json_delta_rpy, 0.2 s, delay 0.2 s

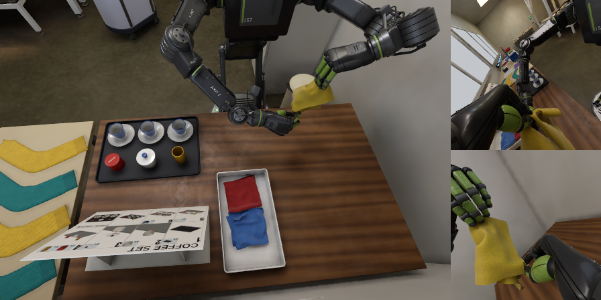R 528 84 204, -46 84 -29, 85 51 13, 0, tips 7 43 123, 18 47 124, 6 45 63, -10 43 56, -22 41 51. L 505 111 346, -3 -20 -98, 9 97 -20, 0, tips 14 -38 125, 20 -50 125, 4 -47 126, -12 -47 121, -28 -49 109. Base. Camera 944 -220 802, -44 5 -90, 9 100 1

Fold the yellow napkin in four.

{"right": {"position": {"x": -3.4, "y": -3.1, "z": 11.1}, "rotation": {"roll": -3.9, "pitch": -1.9, "yaw": 1.3}}, "left": {"position": {"x": -0.8, "y": 11.7, "z": -3.5}, "rotation": {"roll": -0.1, "pitch": 0.0, "yaw": 1.4}}}
